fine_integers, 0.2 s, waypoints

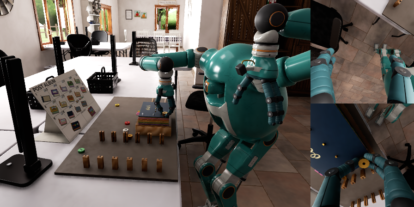R 398 -29 867, -1 1 -100, -55 83 1, 13, tips 0 -15 144, 12 12 145, -12 18 146. L 320 423 1053, 0 0 -100, 0 -100 0, 126, tips 0 75 145, 12 -74 147, -12 -74 147. Base. Camera 776 847 1275, -33 -88 -35, -94 35 1
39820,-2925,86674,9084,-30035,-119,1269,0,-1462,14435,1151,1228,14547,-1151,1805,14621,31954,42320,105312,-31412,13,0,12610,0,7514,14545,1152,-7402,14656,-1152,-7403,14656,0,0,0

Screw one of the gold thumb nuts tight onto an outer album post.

39823,-2801,86760,6968,-30601,-123,0,0,1523,12580,1152,-872,13447,-1152,-1095,13221,31885,42335,105254,-31422,-5,3,12610,0,7514,14545,1151,-7402,14656,-1152,-7403,14656,-15,-14,-3
